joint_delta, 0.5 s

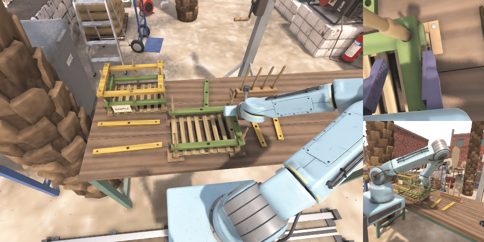R joints 68 61 60 136 -155 48 -93, 509 -130 111, 63 0 -78, 0 -100 -1, 44. Torso joints 579. Base. Head -6 54. Camera 12 177 756, 58 -6 -81, -10 -100 0

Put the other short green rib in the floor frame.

R534328566478736346471500 B500500500
